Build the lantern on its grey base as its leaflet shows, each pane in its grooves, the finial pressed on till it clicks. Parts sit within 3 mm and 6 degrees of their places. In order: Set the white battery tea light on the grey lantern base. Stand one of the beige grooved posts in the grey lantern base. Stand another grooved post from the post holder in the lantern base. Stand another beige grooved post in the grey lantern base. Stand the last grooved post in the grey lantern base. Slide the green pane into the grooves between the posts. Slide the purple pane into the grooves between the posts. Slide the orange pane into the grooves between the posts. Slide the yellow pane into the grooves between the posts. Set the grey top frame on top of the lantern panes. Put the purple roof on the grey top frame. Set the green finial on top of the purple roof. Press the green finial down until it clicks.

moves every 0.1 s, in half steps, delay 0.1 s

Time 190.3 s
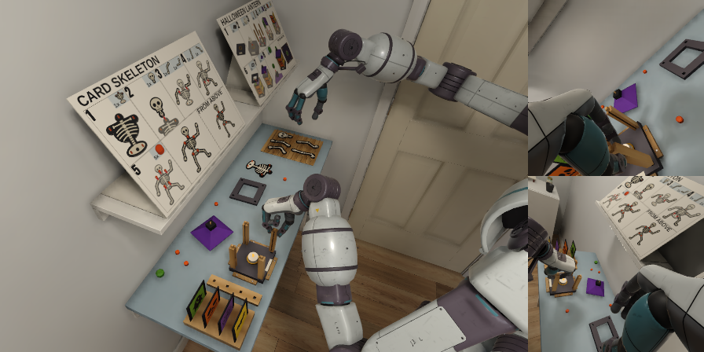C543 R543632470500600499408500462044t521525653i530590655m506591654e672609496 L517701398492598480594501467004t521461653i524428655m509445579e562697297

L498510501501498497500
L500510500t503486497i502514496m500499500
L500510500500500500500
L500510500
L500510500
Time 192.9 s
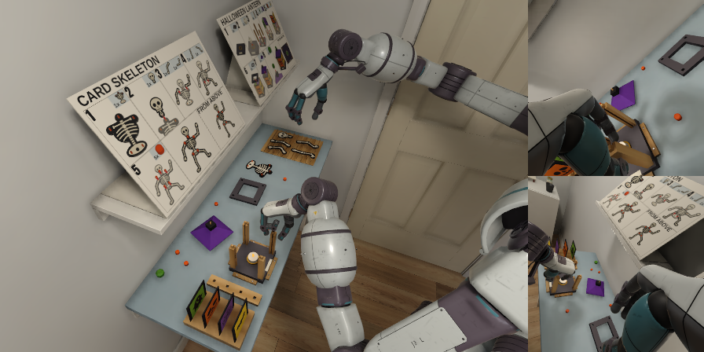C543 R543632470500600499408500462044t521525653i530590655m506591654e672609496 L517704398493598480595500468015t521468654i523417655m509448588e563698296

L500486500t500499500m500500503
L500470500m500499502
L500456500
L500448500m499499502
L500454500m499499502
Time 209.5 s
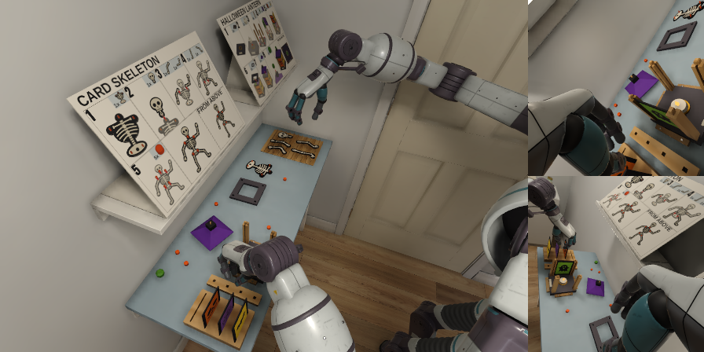C543 R543632470500600499408500462044t521525653i530590655m506591654e672609496 L487696351486598485575501434013t521459653i534425654m509426654e570681251

L490498471500462500500
L489502462499464498500
L484502451497468499500
L482502443498472501500
L486508454498480501500
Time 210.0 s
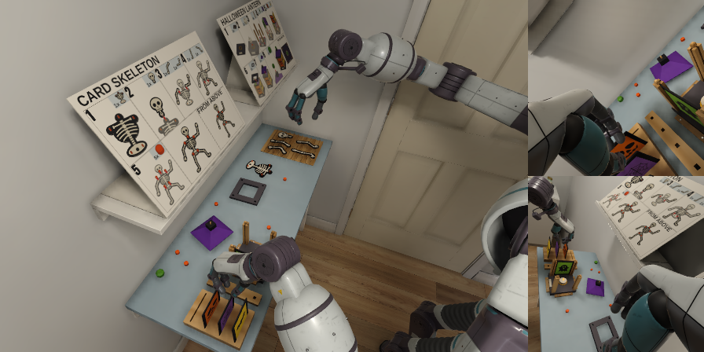C543 R543632470500600499408500462044t521525653i530590655m506591654e672609496 L484696341491598482590500457013t521459653i534425654m509426654e574685253

L492514472497490499500
L495510489498496501500
hold
hold
hold
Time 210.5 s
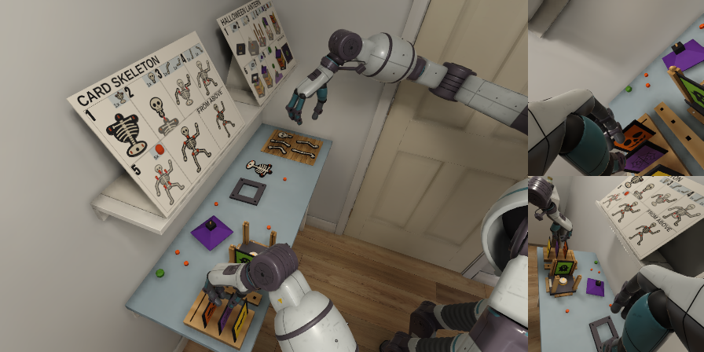C543 R543632470500600499408500462044t521525653i530590655m506591654e672609496 L482698337492598481592500462013t521459653i534425654m509426654e575686253

L502514499
L501528497
L501538497499498498500
L499540498
L500536500
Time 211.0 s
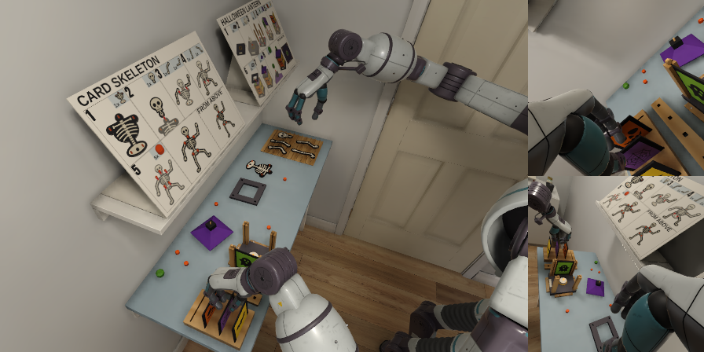C543 R543632470500600499408500462044t521525653i530590655m506591654e672609495 L483706337493598480593499463013t521459653i534425654m509426654e578688253

L502526499
L500514500
hold
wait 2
Lt500498500i500503500m500503500
Lt500496500i500504500m500504500
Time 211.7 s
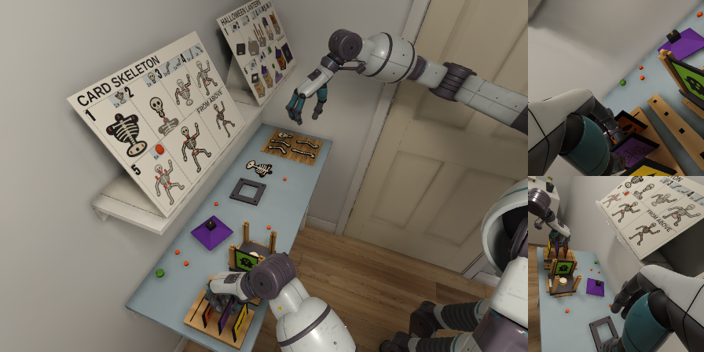C543 R543632470500600499408500462044t521525653i530590655m506591654e672609496 L483709337492598480593500463012t521458653i534426654m509426654e580689253

Li500505500m500504500
Lt500497500i500505500m500505500
Lt500497500i500505500m500505500
Lt500497500i500505500m500505500
Lt500501500i500501500m499500500
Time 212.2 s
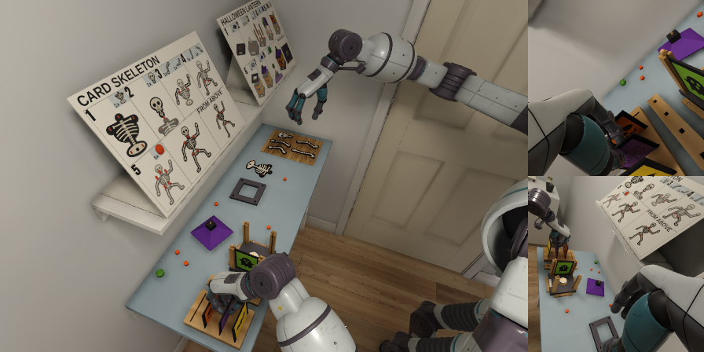C543 R543632470500600499408500462044t521525653i530590655m506591654e672609495 L483709337492598480593500463001t521454653i534432655m509433654e580689253

Lt501492497i499503498m499503498
Lt502483494i498507497m499506496
Lt503478492i497510496m499510495
hold
Li498511496
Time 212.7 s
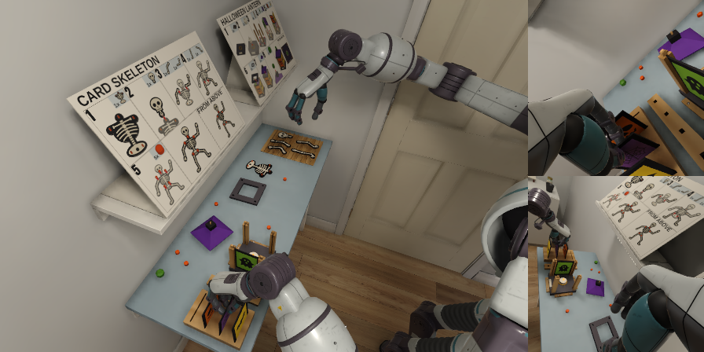C543 R543632470500600499408500462044t521525653i530590655m506591654e672609495 L483709337492598480593500463000t521452652i533434654m508434654e580689253

hold
hold
L500484500t502480492
L501466502
L501454509
L502452522
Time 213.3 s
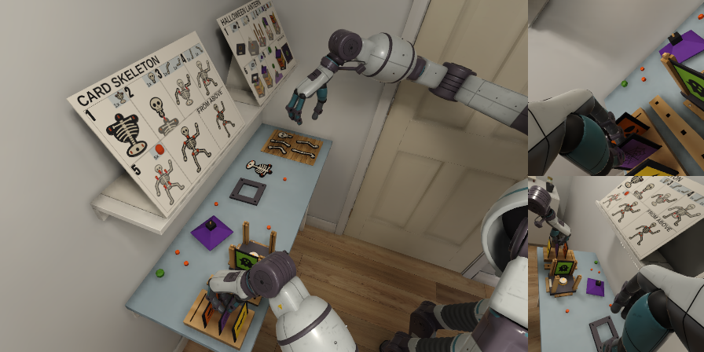C543 R543632470500600499408500462044t521525653i530590655m506591654e672609496 L483704337492598480593500463000t522452652i534434654m508434654e577688253

L503446543500500500500
L504440563
L504434575
L505430577501500502500
L507428577
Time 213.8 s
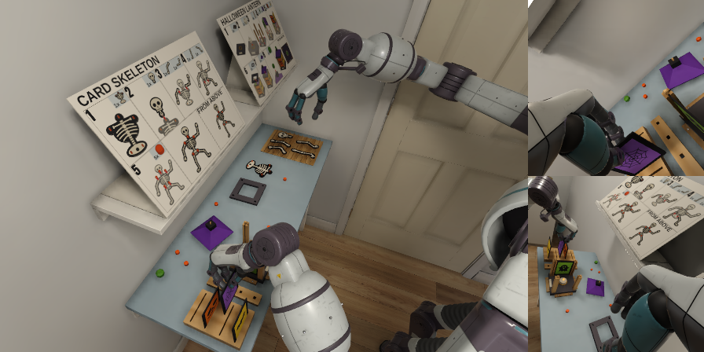C543 R543632470500600499408500462044t521525653i530590655m506591654e672609495 L484686354491598481593501463000t521452652i534434654m508434654e562685265

L510428578501500502500
L512434582501500502500
L513446586501500502500
L512462593
L513476598
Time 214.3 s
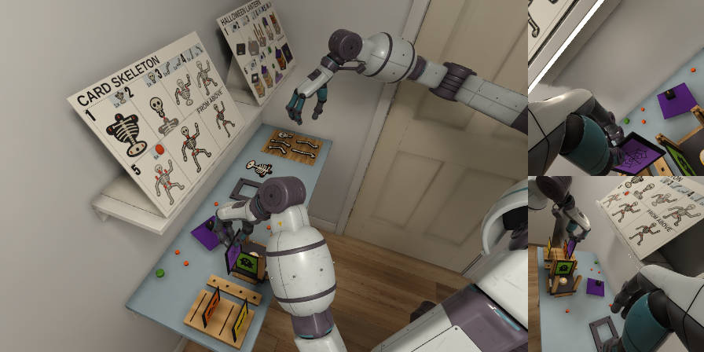C543 R543632469500600499408500462044t521525653i530590655m506591654e672609495 L486671374489598481593503463000t521452652i534434654m508434654e546681286

L512488593503500501500
L511496580
L507506554
L503512528
L502510511
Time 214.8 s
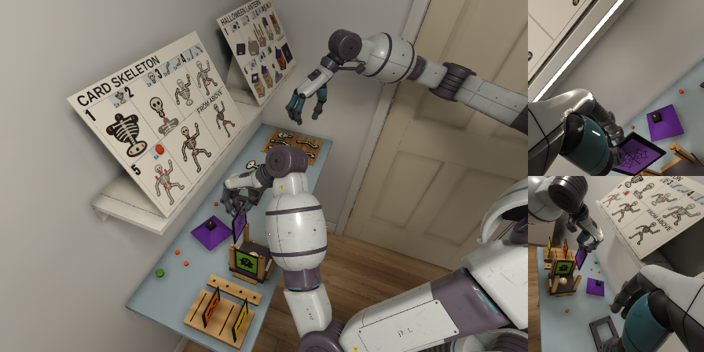C543 R543632470500600499408500462044t521525653i530590655m506591654e672609496 L489670395489598482593503463000t521452652i534434654m508434654e542681303

hold
L500500500
hold
L500502500
L498506501499502503500
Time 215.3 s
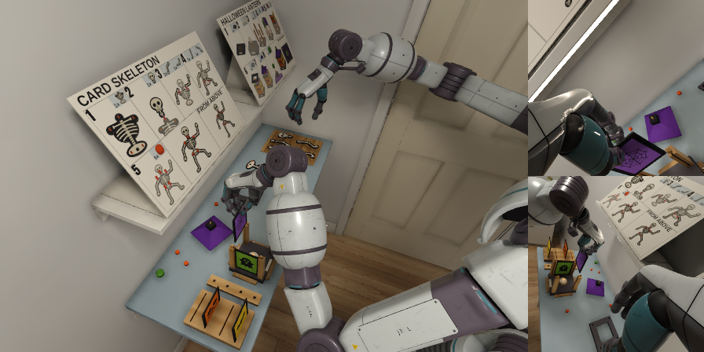C543 R543632470500600499408500462044t521525653i530590655m506591654e672609495 L489670395489598482593503463000t521452652i534434654m508434654e543682303

L497512502
L497516502499502503500
L497514502
hold
hold
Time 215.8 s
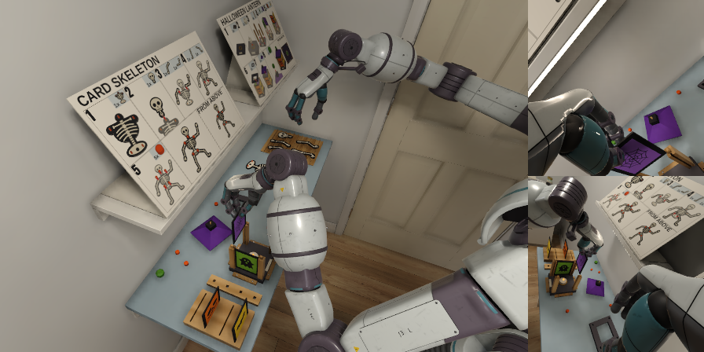C543 R543632470500600499408500462044t521525653i530590655m506591654e672609496 L488674396487597482592505461000t521452652i534434654m508434654e544682301

L500500500
hold
Lt501481493i497511495
L499502498
L497506499
L498508501
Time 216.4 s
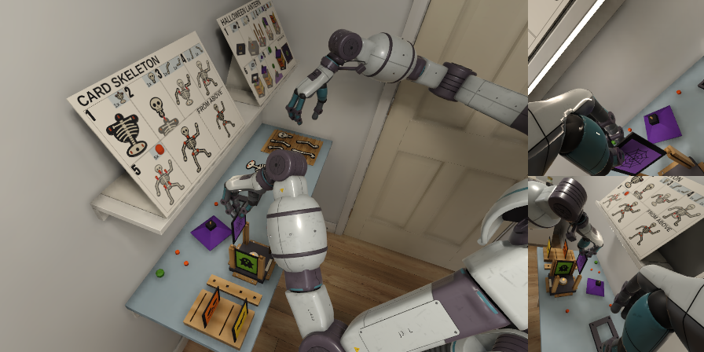C543 R543632470500600499408500462044t521525653i530590655m506591654e672609496 L488674396487597482592505461000t521452652i534435654m508434654e544683301

L500510500
L500510500
L500508500
hold
L502502499
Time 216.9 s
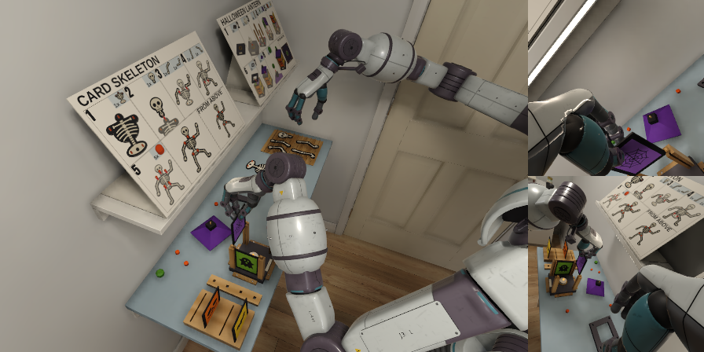C543 R543632470500600499408500462044t521525653i530590655m506591654e672609496 L488676396487597482592505461000t521452652i534435654m508434654e545683300

hold
hold
L500516500e503502489
L500536500e508508483
L500550500
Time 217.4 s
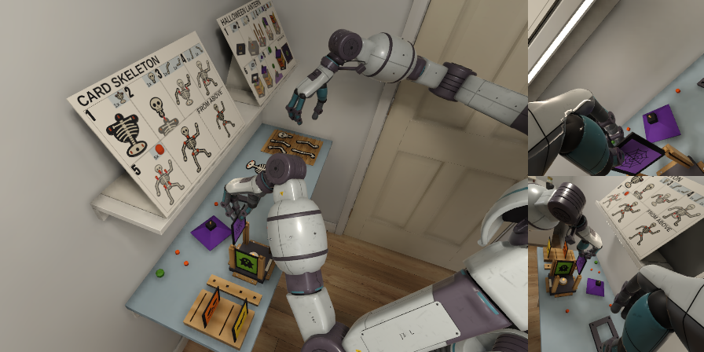C543 R543632470500600499408500462044t521525653i530590655m506591654e672609496 L488680396487597482592505461000t521452652i534435654m508434654e546684298

L498554501
L500558500
L500560500
L502558499
L500554500
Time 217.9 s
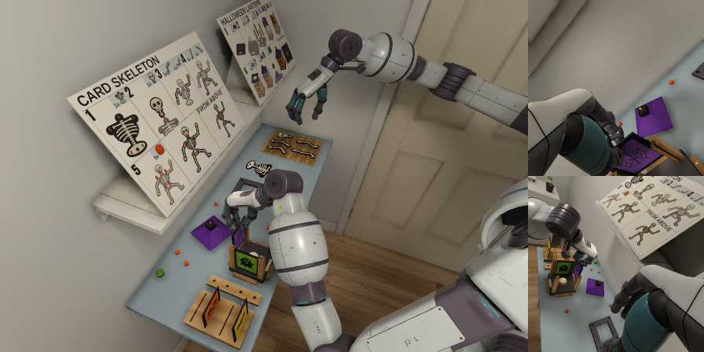C543 R543632470500600499408500462044t521525653i530590655m506591654e672609496 L488694396487597482592505461000t521452652i534435654m508434654e552689294

L500546500
L500536500
L500524500
L500516500
L500508500
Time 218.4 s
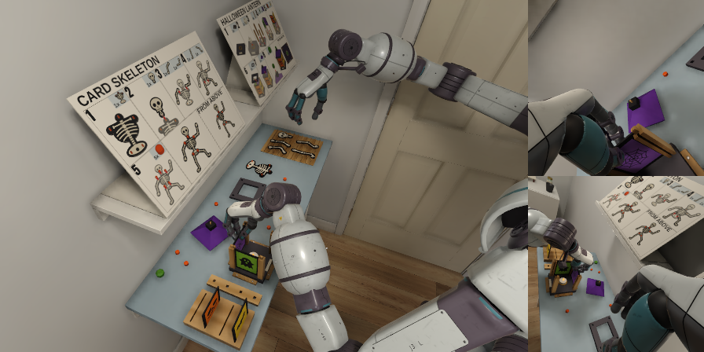C543 R543632470500600499408500462044t521525653i530590655m506591654e672609496 L488704396487597482592505461000t521452652i534435654m508434654e555691293

hold
R500500500
hold
Lt501485495i497508497m500508496
Lt500495499i499503499m500503499
Lt500501500i501500500m499500500
Li501499500m499499500
Lm500499500
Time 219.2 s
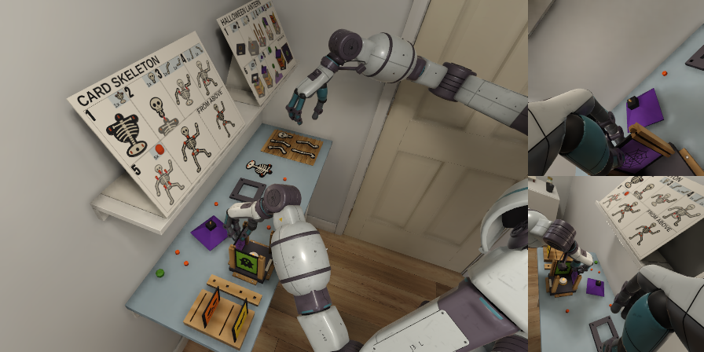C543 R543632470500600499408500462044t521525653i530590655m506591654e672609496 L488704396487597482592505461001t521454653i534433654m508432654e555691293

Lt500500499i500499500m500499500
Lt500502500i500497500m500497500
Lt500504500i500495500m500495500
Li500496500m500496500
Li500496500m500496500
L500496500i499497500
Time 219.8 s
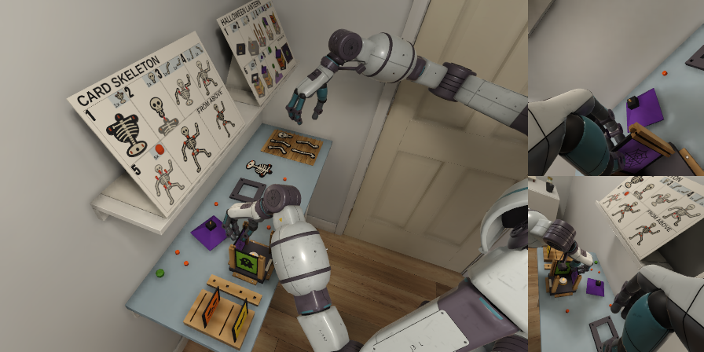C543 R543632470500600499408500462044t521525653i530590655m506591654e672609496 L488704396487597482592505461010t521458652i534427654m508426654e555691292

L500482500t501500501m501498500
L499466498
L495454484
L488452465e482478474
L478462441t500501500
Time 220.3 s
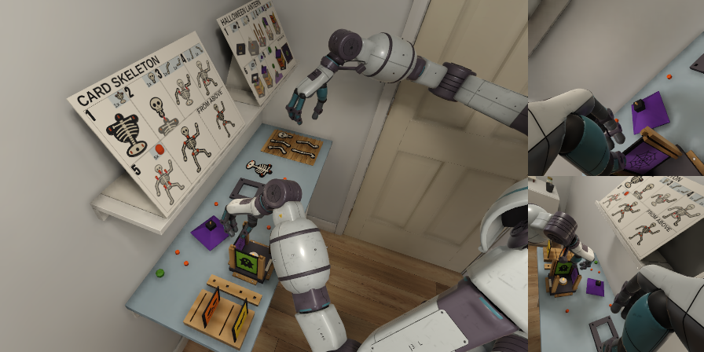C543 R543632470500600499408500462044t521525653i530590655m506591654e672609496 L486694391487597482592505461012t521458653i533426654m509425654e552688291

L471476417
L469490407500500496500
L468498405500500496500
L468504405499500494500
L469510407
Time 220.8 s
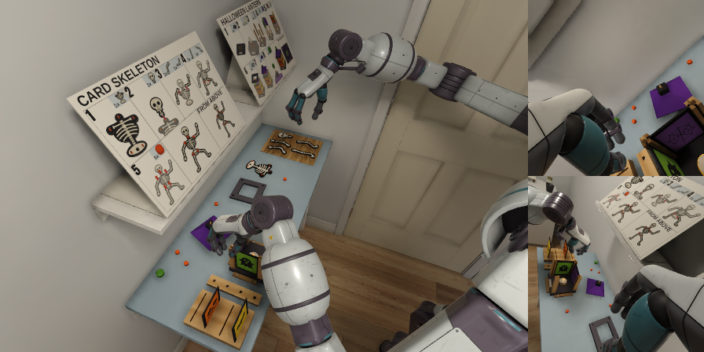C543 R543632469500600499408500462044t521525653i530590655m506591654e672609496 L478693365491598482592502461013t521459653i533426654m509425654e554682271

L470510408498498497500
L473512409
L475508417
L479508431
L486512454
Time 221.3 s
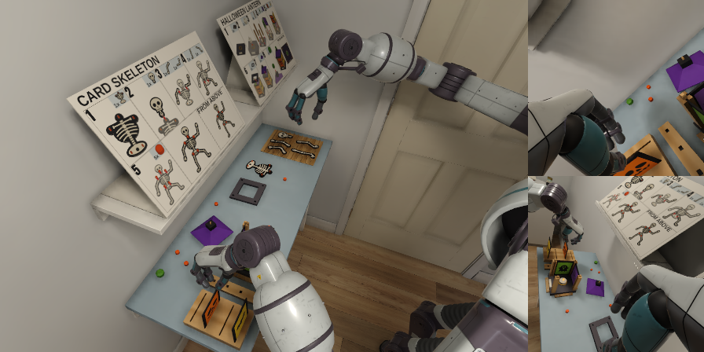C543 R543632469500600499408500462044t521525653i530590655m506591654e672609496 L472696345492598481592500462013t521459653i533426654m509425654e562679256

L492518475
L497512490
L499504498
hold
hold
L502514499
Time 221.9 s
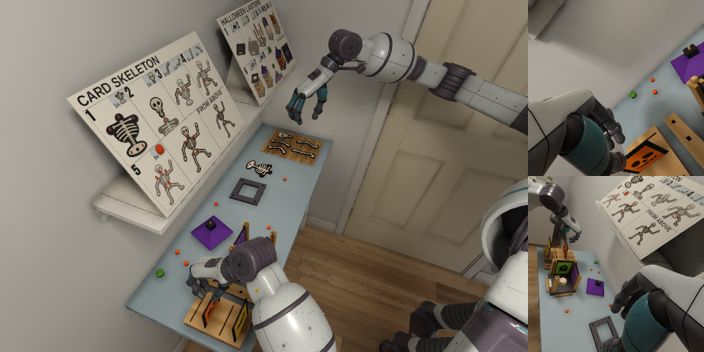C543 R543632470500600499408500462044t521525653i530590655m506591654e672609496 L471698342492598481593500462013t521459653i533426654m509425654e564679254

L502528499
L502538499
L502538499
L502536499
L500528500e506502499
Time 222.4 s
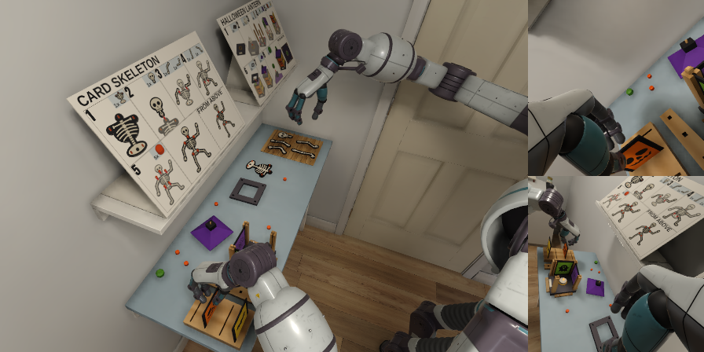C543 R543632470500600499408500462044t521525653i530590655m506591654e672609496 L471706342492598481593500462013t521459653i533426654m509425654e567682254

L500516500
L500504500500500500500
hold
hold
L500500500t500498500i500501500m500502500
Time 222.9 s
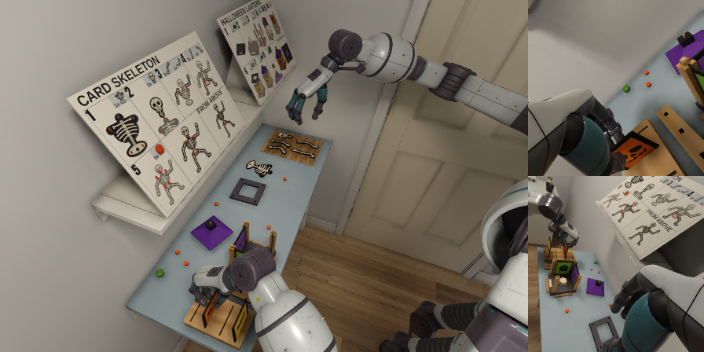C543 R543632470500600499408500462044t521525653i530590655m506591654e672609496 L471709342492598481593500462013t521459653i533426654m509425654e568682253

Lt500495500i500504500m500505500
Lt500495500
Lt500495500i500504500m500505500
Lt500495500i500505500m500505500
Lt500495500m500505500
Lt500500499i500505500m499500500
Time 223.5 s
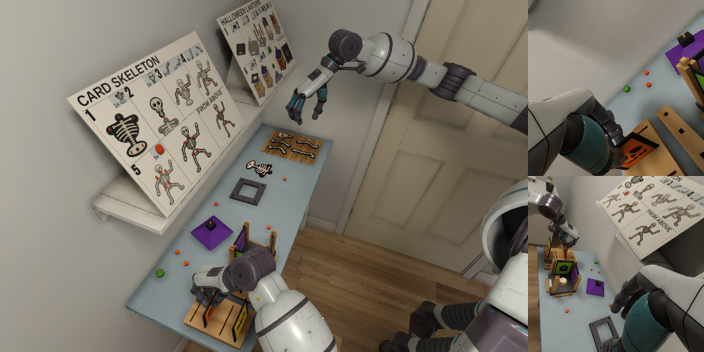C543 R543632470500600499408500462044t521525653i530590655m506591654e672609496 L471709341492598481593500462000t521453654i534432655m509432655e568682253

Lt501491497i499503499m499504498
Lt502482493i498506497m499508496
Lt503475490i498509495m499511494
hold
Li498510496
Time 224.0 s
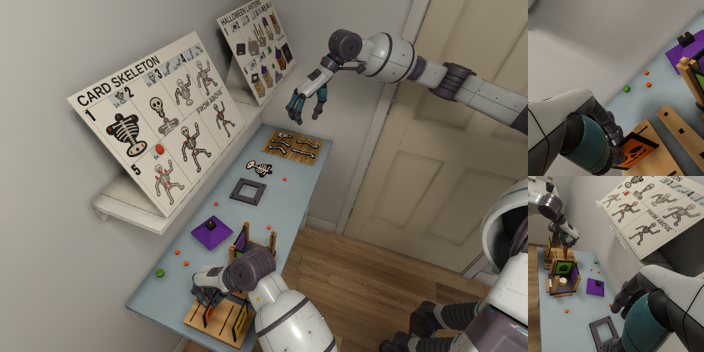C543 R543632470500600499408500462044t521525653i530590655m506591654e672609496 L471709341492598481593500462000t522451653i534433654m509433654e568682253

Lt502478492
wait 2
L500484500
L501466502
L507452507
L516448514
